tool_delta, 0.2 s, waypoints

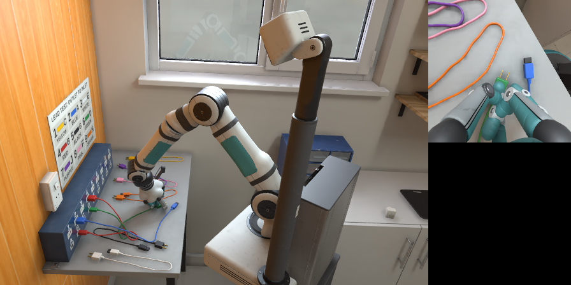R -182 925 1143, 24 89 39, 15 36 -92, 25, tips 0 24 110, -23 9 81, 17 23 147, 4 -8 128, -27 -9 146. Base. Camera 944, 3 48 88, 100 -5 0

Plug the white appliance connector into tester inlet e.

R503498478501499500506t500505490i503498513m500500500r505496494l501502500 B500500500
